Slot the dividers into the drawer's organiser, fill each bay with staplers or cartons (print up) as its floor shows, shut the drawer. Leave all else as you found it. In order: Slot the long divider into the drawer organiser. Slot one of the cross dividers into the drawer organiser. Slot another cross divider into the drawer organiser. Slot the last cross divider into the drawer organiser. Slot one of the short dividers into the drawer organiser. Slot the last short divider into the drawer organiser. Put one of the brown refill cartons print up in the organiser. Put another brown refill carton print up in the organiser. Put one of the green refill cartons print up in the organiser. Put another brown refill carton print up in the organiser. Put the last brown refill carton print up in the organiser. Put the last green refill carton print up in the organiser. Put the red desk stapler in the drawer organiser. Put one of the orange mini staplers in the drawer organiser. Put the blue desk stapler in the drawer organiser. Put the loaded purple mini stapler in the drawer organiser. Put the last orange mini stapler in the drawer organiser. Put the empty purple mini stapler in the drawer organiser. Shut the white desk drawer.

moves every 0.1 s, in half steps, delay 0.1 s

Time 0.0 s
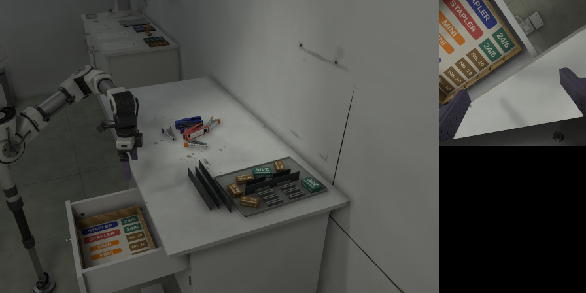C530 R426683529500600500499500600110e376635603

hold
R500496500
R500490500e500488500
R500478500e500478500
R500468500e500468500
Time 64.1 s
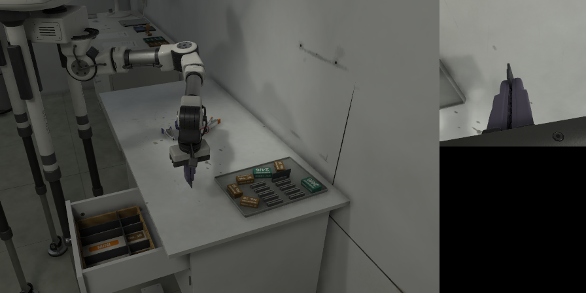C530 R473681510495599515405500469002e470609591

R400502469499584503500
R400502469497584503500
R400502469496584502500
R400502469496582502500
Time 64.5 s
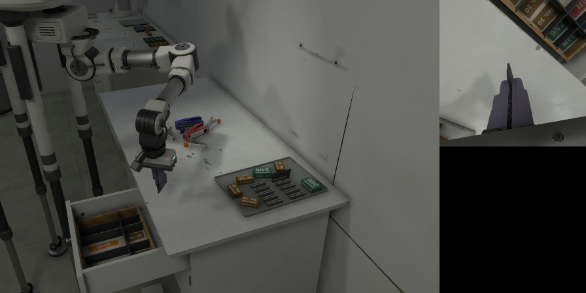C530 R451681504504599514405499532002e469608583

R405508471497582503500
R415516473499582503500
R430532477499574503500
R446548483498562501500
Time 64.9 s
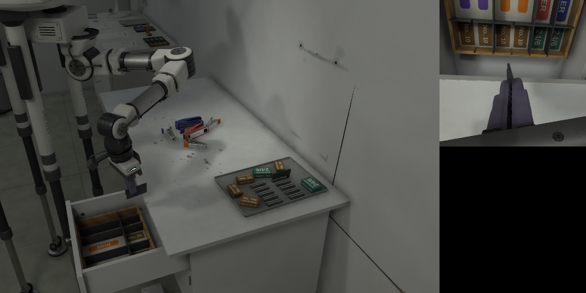C530 R431683497510599508441499581002e467608572

R468578493498536501500
R486604498498512501500
R502610504
R512598508e496560502
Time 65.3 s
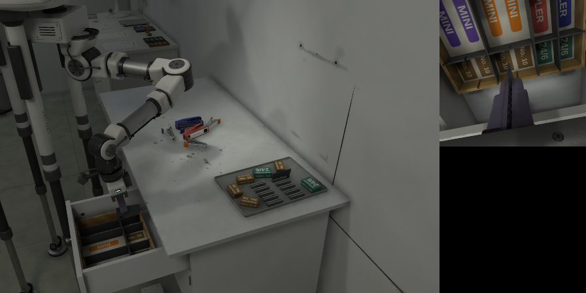C530 R425702496511599505461499592002e466617566

R514576507500500500500
R511554506
R505528502
hold
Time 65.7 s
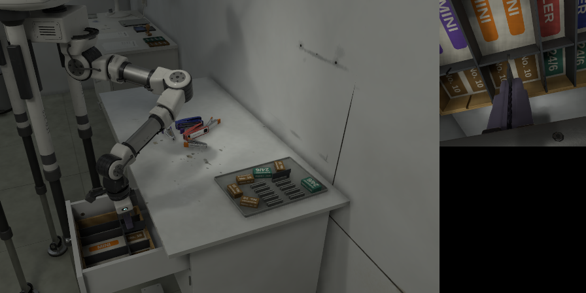C530 R428717497511599505461499592002e465627566

R500500500
hold
R500502500
R501508502
R501516502497500499500
R503514503
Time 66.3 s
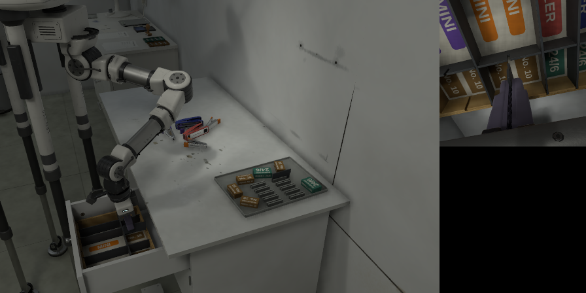C530 R428718497511599505460499592002e465627566

hold
R503502501
hold
hold
